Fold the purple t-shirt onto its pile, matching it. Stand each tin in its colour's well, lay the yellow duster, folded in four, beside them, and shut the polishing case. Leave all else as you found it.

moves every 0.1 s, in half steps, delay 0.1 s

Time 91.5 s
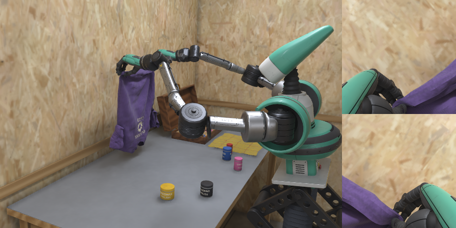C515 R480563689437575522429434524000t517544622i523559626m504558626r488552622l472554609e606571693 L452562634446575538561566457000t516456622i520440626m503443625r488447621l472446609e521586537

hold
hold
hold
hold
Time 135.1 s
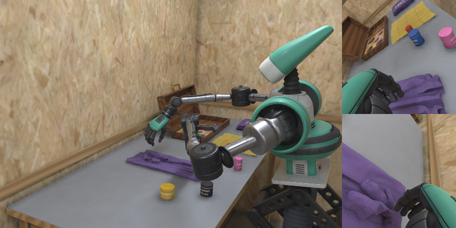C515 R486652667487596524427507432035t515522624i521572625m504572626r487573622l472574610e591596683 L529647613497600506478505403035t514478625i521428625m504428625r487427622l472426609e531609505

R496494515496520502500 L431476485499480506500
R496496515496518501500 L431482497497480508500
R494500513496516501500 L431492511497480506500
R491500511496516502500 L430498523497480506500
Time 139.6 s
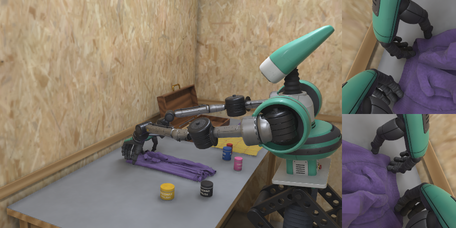C515 R475670677493597521404499472035t515521624i521572625m504572626r487573622l472574610e582604667 L458669649478597494534502406035t515478624i521428625m504428625r487427622l472426609e534609572

hold
Ri501501500 L500506498
hold
L498508498
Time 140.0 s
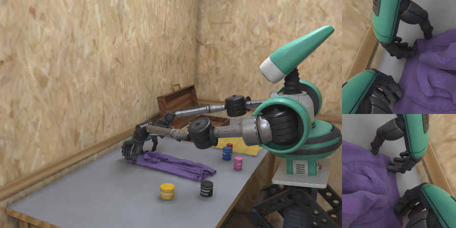C515 R475670678492597521404498472035t515521624i521571625m504572626r487573622l472574610e582605668 L458669649478597494534502406035t515479624i521428625m504428625r487427622l472426609e534609572

Rt501501500
Rt500503500i500499501m500498500r500498500l500498500 L498506498t500498500i500501500m500502500r500502500l500502500
Rt500505499i500499500r500494500l500495500 Lt500493499i500502500m500501500r500506500l500505500
Rt501511498i500495499m500496499l500495500 L500506498t501486497i500506499m500503499
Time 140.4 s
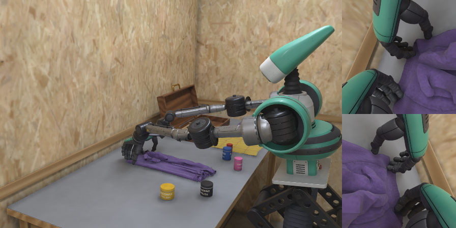C515 R475670678492597521404498472035t515522624i521572625m504571626r487572622l472574610e582605668 L458669649478597494534502406035t515478624i521429625m504428625r487427622l472426609e534609572

Rt501516496i500492498m500495498r500495500l500495500 Lt501482496i500509499m500504499r500505500l500504500
Rt501515496 Lt501484496i500510498m500505499l500503500
Rt501514496i500491499m500495499r500498500l500498500 L499506496t501488496i500509498m500505499r500503500l500503500
R504506501t501512496i500491498m500495499r500498500l500498500 Lt501492497i500507498m500505499r500504500l500504500
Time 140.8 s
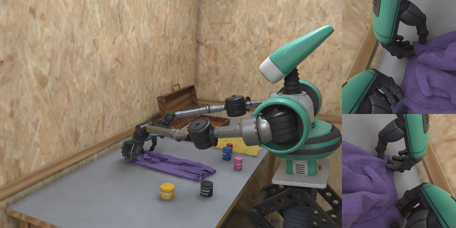C515 R474670677492597521404498472014t516537621i521566624m504566624r487566622l472568610e582605668 L458669649478597494534502406012t516461621i521436624m504433624r487434622l472431609e534609571

Rt501510496i500491498m500495499r500497500l500497500 L499506496t500496499l500504500
Rt500505499r500496500l500496500 Lt500499500i500504499m500502500r500503500
R502506502t500500501i500496500m500498501 L500508498t500501501i500503500l500502500
R502508502t499496502i500498500m500500501 Lt500503502i500502501m500500501r500502500
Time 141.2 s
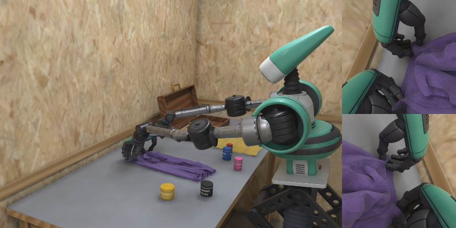C515 R475670677492597521404498472002t517545619i521562623m504562623r487562622l472564610e582605668 L458670649478597494534502406005t516457620i521438623m504437623r487438622l472436609e533609571

Rt499494503i500498501m500499501r500497500l500498500 Lt499506502i500501501l500501500
Rt499494502i500499500l500497500 L499508496t500503501i500501500r500502500l500502500
Rt500495502 Lt500500501i500502500m500501500r500502500l500502500
R502508504t500499501i500498500m500499500r500498500 Lt500497500i500503500m500502500
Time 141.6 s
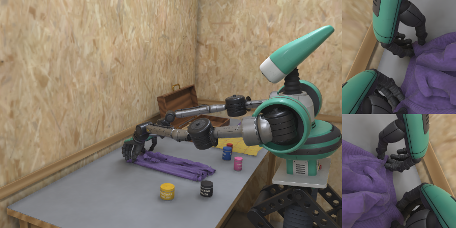C515 R475670677492597521404498472007t515539622i521562624m504561624r487559622l472561610e582605668 L458669649478597494534502406009t516462622i521439624m504437624r487440622l472438609e534609571

Rt501506499i500496500m500498500 L499508496t501490497i499507498m500504499
R504508501t501513495i499492498m500496499 Lt502482492i499512496m501506498r500501500l500502500
Rt502521491i499486496m500493498r500499500l500499500 L501508496t502481491i499513495m501507498r500502500
Rt502520490i499486495m500493497r500499500l500498500 Lt503481491i500514495
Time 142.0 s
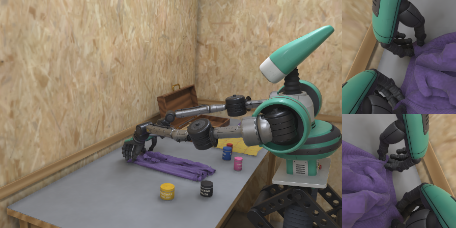C515 R475670677492597521404498472001t516543621i521561624m504559624r487557622l472560610e583605669 L458669650478597494534502406002t516457621i520440624m504440624r487442622l472440609e533609571

Rt503520490i500484494 L499508494t503480490i500515495m500506498l500501500
R504508503t503521489m501493497r500498500l500498500 Lt503479489i500516494m500507497l500501500
Rt503522489i500483494m501492497 L501510496t503478489i499517494r500501500l500502500
hold
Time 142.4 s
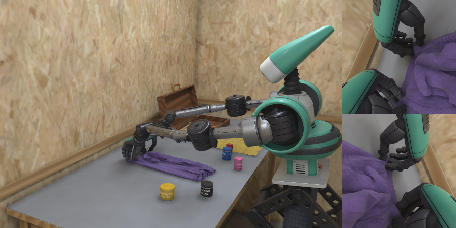C515 R475670677492597521404498472000t516544621i521560625m504558624r487556622l472558610e583605669 L458669649478597494534502406001t516456621i522440625m504441624r487443622l472441609e533610570

Rr500499500l500499500 Lm500508497r500502500
Rt502523488i498482493m500491496r500499500 L499510496i499518493
R502508502l500499500 Ll500501500
Rr500499500 Lt503477488
Lm501508497
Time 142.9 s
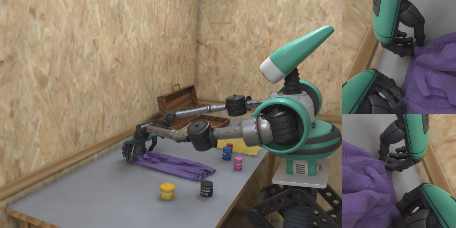C515 R475670677492597521404498472000t516544621i520560625m503558624r487554622l472556610e583604670 L458669649478597494534502406000t516456621i522440625m504441624r487445622l472443609e533610569

L500508498
Lr500501500
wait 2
R502496504 L501498496
R502486504 L501486496
